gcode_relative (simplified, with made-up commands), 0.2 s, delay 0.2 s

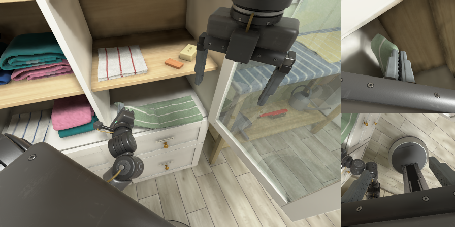R 383 55 443, 0 0 -100, 0 -100 0, 110. L 442 456 128, 73 68 -13, 52 -42 74, 3. Camera 118 37 644, 58 31 -76, 48 -88 0

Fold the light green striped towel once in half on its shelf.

T2 G91 G1 X-0.3 Y0.4 Z-0.4 A0.0 B0.0 C0.0 S4.5
